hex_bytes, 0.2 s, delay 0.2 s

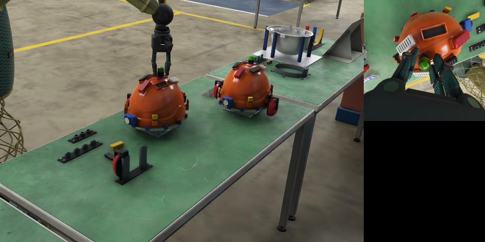R -55 612 1765, 0 100 0, -99 0 -16, 37. Base. Camera 875, 2 43 90, 100 -5 0

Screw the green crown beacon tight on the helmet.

8028027FF7FF8032ABABD800800800
